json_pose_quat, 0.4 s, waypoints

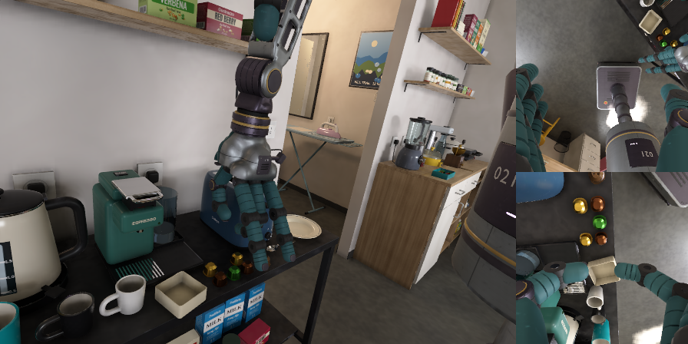R 651 -141 169, 6 0 -100, -64 77 -4, 40, tips 0 -36 208, 37 164 207, 0 32 211, -37 163 207. L 620 204 581, 0 0 -100, 0 -100 0, 202, tips 0 120 232, 37 -117 234, 0 -117 234, -37 -117 234. Camera 601 461 502, 1 -95 -30, -99 -5 13
{"right": {"position": [0.651, -0.141, 0.169], "rotation": [0.026, -0.341, 0.940, -0.010], "gripper": 0.040, "thumb": [0.000, -0.036, 0.208], "index": [0.037, 0.164, 0.207], "middle": [0.000, 0.032, 0.211], "ring": [-0.037, 0.163, 0.207]}, "left": {"position": [0.620, 0.204, 0.581], "rotation": [0.000, 1.000, 0.000, 0.000], "gripper": 0.202, "thumb": [0.000, 0.120, 0.232], "index": [0.037, -0.117, 0.234], "middle": [0.000, -0.117, 0.234], "ring": [-0.037, -0.117, 0.234]}}

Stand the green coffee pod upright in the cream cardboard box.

{"right": {"position": [0.630, -0.171, 0.087], "rotation": [0.029, -0.260, 0.965, 0.023], "thumb": [0.000, -0.035, 0.208], "ring": [-0.037, 0.164, 0.207]}, "left": {"position": [0.621, 0.203, 0.581]}}
